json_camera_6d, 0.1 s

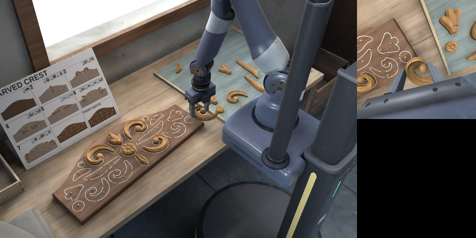R 81 -32 1532, 0 71 71, 83 -39 40, 57. Base. Camera 1136, 0 -71 -70
{"arm": {"position": [0.081, -0.032, 1.532], "rotation": [-0.559, -0.587, 0.586, 0.829, -0.394, 0.396], "gripper": 0.057}, "base": [0.000, 0.000, 0.000]}

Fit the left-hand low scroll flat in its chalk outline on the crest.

{"arm": {"position": [0.032, 0.000, 1.499], "rotation": [-0.701, -0.501, 0.508, 0.714, -0.491, 0.500], "gripper": 0.047}, "base": [0.000, 0.000, 0.000]}
